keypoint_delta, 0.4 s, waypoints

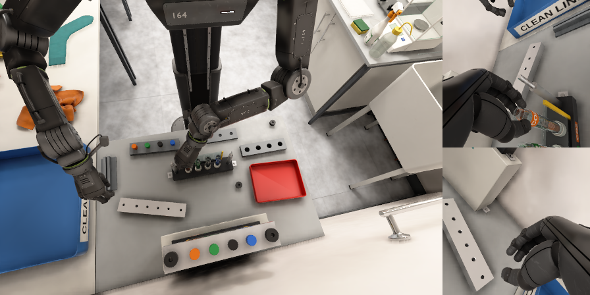R -298 636 101, 0 100 0, 37 0 -93, 16, tips 13 25 104, 20 54 105, 5 54 105, -8 34 56, -18 33 50. L -73 676 209, 3 100 -3, 65 0 76, 14, tips 13 -26 104, 20 -52 105, 6 -52 105, -8 -36 47, -17 -33 44. Base. Camera 829, 7 93 36, 100 -8 0

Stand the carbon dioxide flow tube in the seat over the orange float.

R500500500498500504501500496t500500500i500500500m500500500r500500500l501500499 L500513500491499489508499509t501491498i499505499m499505498r500501500l500499500 B500500500
